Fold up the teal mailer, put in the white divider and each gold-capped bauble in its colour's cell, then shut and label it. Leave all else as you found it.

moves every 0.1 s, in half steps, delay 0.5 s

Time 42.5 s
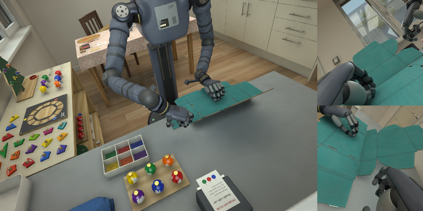C540 R497648385500600500599500510032t515514609i515580610m506543575r490540566l479539560e422607437 L547657431520556420485583554000t516456622i521443625m504443625r487442622l472440610e563634556

R486442589500494500500 L493466517510500499500t499537495r500493500
R518442592500494500500 L493470539516504501500t498526495
R557450584502492501500 L496474563521508505500t498513497
R587462571503492499500 L498476581525512505500t499501499e547466566
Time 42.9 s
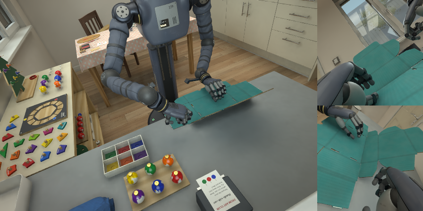C540 R495644391500600500599500510032t515514609i515580610m506543575r490540566l479539560e416607440 L547653430521557420485582555033t518476625i521428626m504429626r487429622l472427610e561634556

R606476557501492498500 L495484590530514506500t500481503e577456561
R612490552501490498500 L491496593532516507500t499477503e583450556
R608508547501490498500 L490512587530514506500t499481502e570450550
R602526542501490498500 L490532580527514503500t498490500e554454541
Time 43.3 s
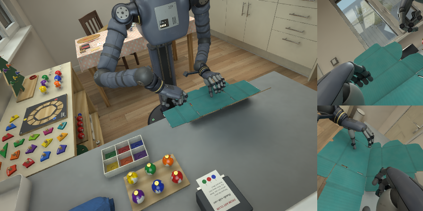C540 R498633409500600500599500515032t515514609i515580610m506543575r490540566l479539560e411607442 L546646437518565426486576564072t517510622i521423625m504423626r487422622l472420609e558632565

R587532532499492497500 L491540564522512503500e538462533
R565528522498494499500 L491538545516508501500e524474521
R537518513500496500500 L494526527511504502500
R516508506 L497512512504502501500
